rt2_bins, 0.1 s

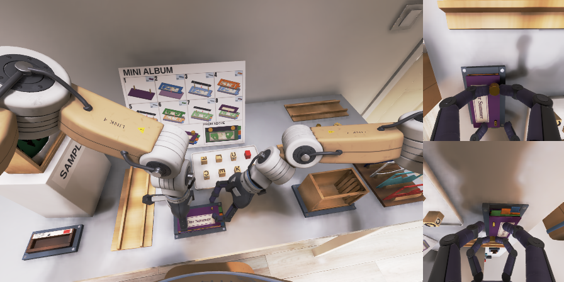R 305 -25 36, -7 58 -81, -99 -10 1, 32, tips 0 -24 146, 0 24 146. L 295 64 22, 0 0 -100, 99 10 0, 11, tips 0 16 130, 0 -12 130. Base. Camera 92 -5 604, 63 -3 -77, -5 -100 0

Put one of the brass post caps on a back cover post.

0 128 128 128 128 128 128 178 128 128 128 128 128 128 128 128 128 128 128 86 255 128 128 128 128 128 128 128 128 128
